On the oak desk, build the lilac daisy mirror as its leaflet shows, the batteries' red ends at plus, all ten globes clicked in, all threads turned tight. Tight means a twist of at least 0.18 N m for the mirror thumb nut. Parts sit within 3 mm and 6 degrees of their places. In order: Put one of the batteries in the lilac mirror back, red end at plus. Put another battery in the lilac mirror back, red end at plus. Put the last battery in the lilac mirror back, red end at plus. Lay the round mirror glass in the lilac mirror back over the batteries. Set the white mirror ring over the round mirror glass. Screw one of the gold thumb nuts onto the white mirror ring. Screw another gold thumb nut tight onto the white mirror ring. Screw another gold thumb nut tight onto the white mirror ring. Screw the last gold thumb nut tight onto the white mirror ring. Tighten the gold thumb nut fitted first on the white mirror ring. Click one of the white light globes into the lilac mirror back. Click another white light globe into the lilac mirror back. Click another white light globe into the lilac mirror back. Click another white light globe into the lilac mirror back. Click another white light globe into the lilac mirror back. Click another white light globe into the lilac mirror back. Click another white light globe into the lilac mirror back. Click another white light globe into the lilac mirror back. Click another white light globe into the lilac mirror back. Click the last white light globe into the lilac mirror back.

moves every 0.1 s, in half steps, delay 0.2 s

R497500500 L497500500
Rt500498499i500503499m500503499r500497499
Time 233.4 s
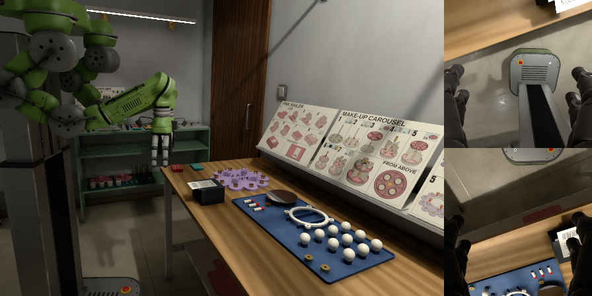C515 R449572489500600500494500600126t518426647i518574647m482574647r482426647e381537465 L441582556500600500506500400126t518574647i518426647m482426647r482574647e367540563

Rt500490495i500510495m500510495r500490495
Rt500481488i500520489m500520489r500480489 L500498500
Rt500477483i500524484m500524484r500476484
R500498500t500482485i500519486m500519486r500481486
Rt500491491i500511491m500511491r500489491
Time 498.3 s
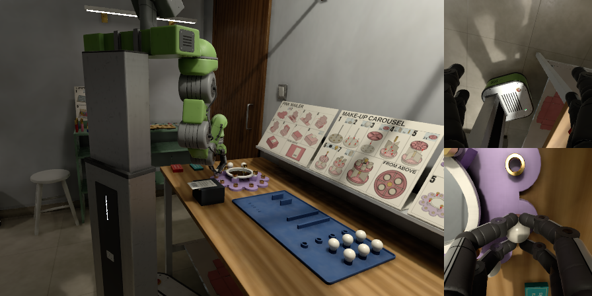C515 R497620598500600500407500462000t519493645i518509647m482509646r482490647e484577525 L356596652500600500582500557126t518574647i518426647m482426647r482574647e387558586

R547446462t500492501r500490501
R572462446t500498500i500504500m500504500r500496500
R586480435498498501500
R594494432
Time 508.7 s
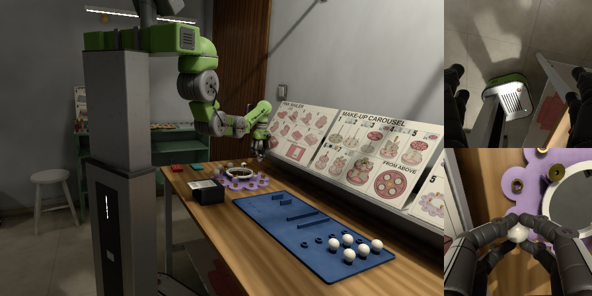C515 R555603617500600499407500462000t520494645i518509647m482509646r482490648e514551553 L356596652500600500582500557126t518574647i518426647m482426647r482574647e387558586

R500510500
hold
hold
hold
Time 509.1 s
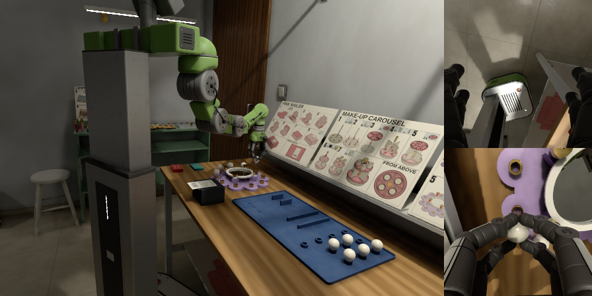C515 R553607622500600500407500462000t520494645i518509647m482509646r482490647e513552556 L356596652500600500582500557126t518574647i518426647m482426647r482574647e387558586

R503516498e501512502
R503534498
R504546495
R503542498
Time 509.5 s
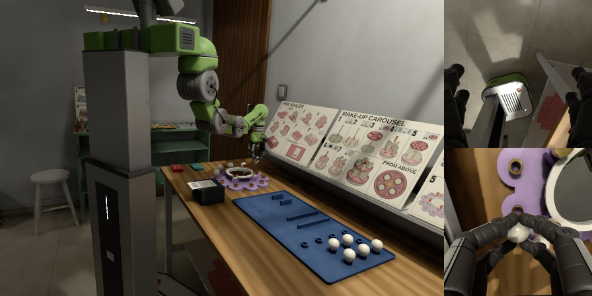C515 R553608622500600500407501463000t520494645i518509647m482509646r482490647e513553556 L356596652500600500582500557126t518574647i518426647m482426647r482574647e387558586

R500536497
R498522497
R498510494
R499506496
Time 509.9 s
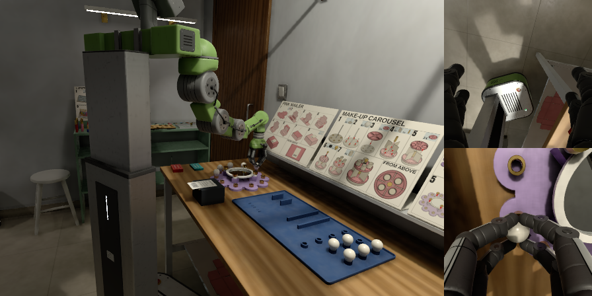C515 R554617622500600500407500463000t520494645i518509647m482509646r482490647e513556556 L356596652500600500582500557126t518574647i518426647m482426647r482574647e387558586

hold
hold
hold
hold
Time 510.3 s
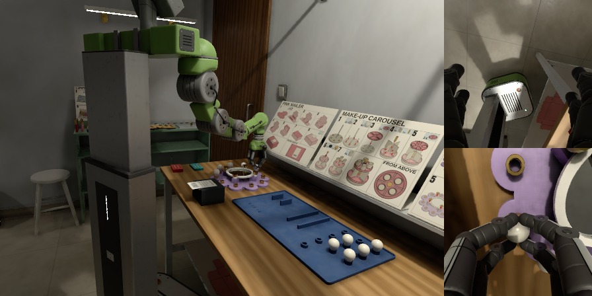C515 R553618622500600500407500462000t520494645i518509647m482509646r482490648e513556555 L356596652500600500582500557126t518574647i518426647m482426647r482574647e387558586

R500508497
R500516497
R500520497
R500526497
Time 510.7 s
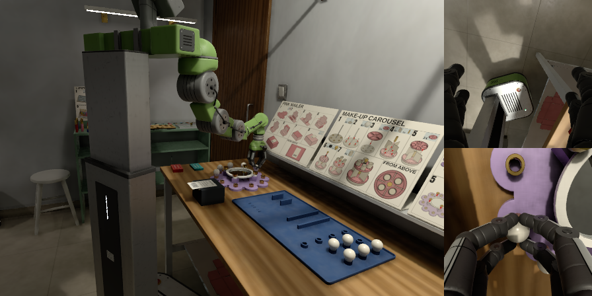C515 R553619621500600500407500462000t520494645i518509647m482509646r482490647e513557555 L356596652500600500582500557126t518574647i518426647m482426647r482574647e387558586

hold
hold
R502516499
R502510499
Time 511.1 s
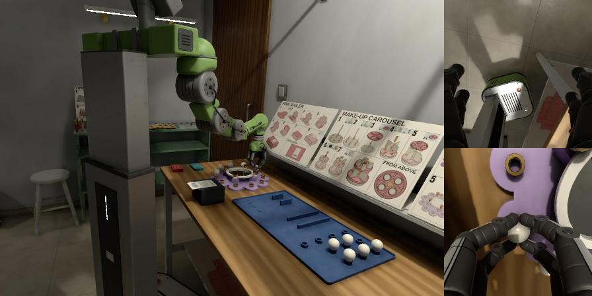C515 R553620621501600501407501463000t520494645i518509647m482509646r482490647e513556556 L356596652500600500582500557126t518574647i518426647m482426647r482574647e387558586

R500502497
R500496497
hold
hold
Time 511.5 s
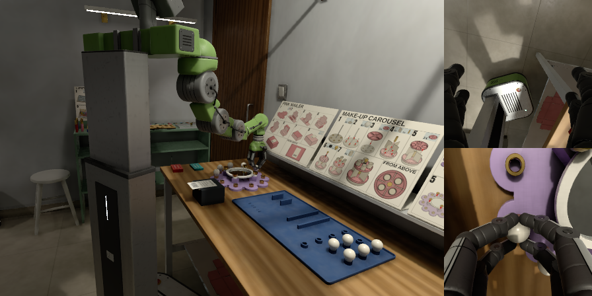C515 R553620621500600500407500462000t520494645i518509647m482509646r482490647e513557556 L356596652500600500582500557126t518574647i518426647m482426647r482574647e387558586

hold
R502498499t499507497i500481491m500483492r500520491
R502496499t499498499i500493495m500495496r500507495
R502482499t499487502i500508499m500508500r500493499
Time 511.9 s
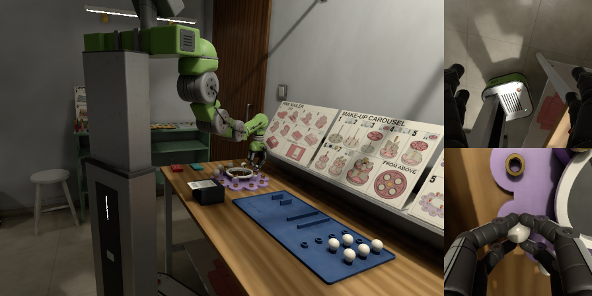C515 R553620621500600500407500462000t520494645i518509647m482509646r482490647e513557555 L356596652500600500582500557126t518574647i518426647m482426647r482574647e387558586

R504464495t499484502i500513500m500513501r500488500
R509444476t499485502i500514500m500513501r500487500
R517442450t499492501i500508501m500508501
R535450426500502500500i500503500m500503500r500494500
R548464408t500494501
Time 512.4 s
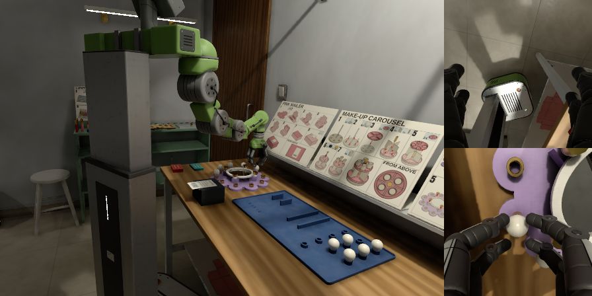C515 R553615620500600500407500462022t519482646i518520647m482520647r482481647e513557554 L356596653500600500582500557126t518574647i518426647m482426647r482574647e387558586

R554486396t500494501i500499500m500499500r500493501
R553498395497502502500t500494500
R553502395497504502500
R552500396r500494501
